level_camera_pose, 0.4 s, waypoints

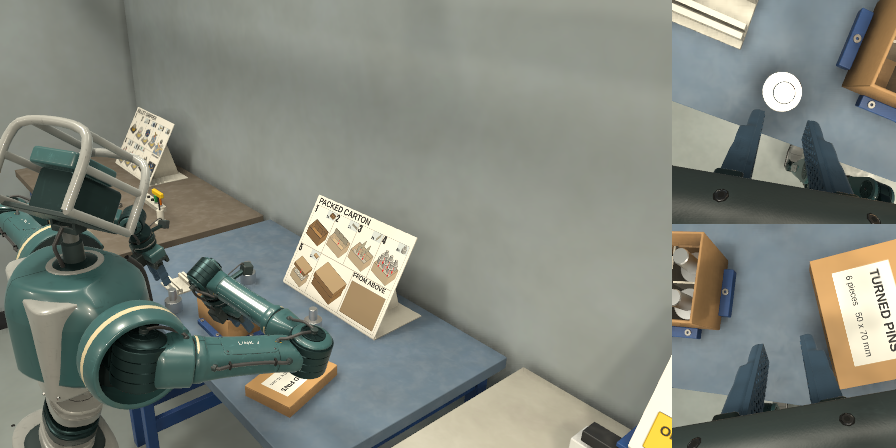R -216 809 1248, 29 86 42, 82 0 -57, 29. L -486 839 1526, 21 95 22, 73 0 -68, 35. Base. Camera 958, 0 40 92, 100 -1 0
R446702562529586542582500443029 L378710631521595522573500432035 B500500500

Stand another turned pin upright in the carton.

L383723637521596521573499432046
